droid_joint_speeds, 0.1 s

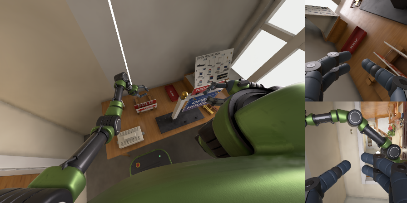R joints 80 15 140 114 -108 -119, 248 -325 1275, 18 97 -16, -98 19 1, 16, tips 0 -17 145, 12 16 146, -12 16 146. L joints -20 40 55 27 -106 -47, 614 -147 927, -5 -85 -53, -49 48 -73, 17, tips 0 18 145, 12 -16 147, -12 -16 146. Torso joints 628. Base. Camera 99 -26 1619, 50 -18 -85, -34 -94 0

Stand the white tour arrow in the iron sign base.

[0.00, 0.00, 0.00, 0.00, 0.00, 0.00, 0.87, 0.000, 0.000, 0.000, 0.000, 0.000, 0.000, 0.000, 0.000, 0.000, 0.18, -0.30, 0.05, 0.53, -0.05, 0.81, 0.86, 0.000, 0.000, 0.000, 0.000, 0.000, 0.000, 0.000, 0.000, 0.000, 0.000, 0.000, 0.000, 0.00]
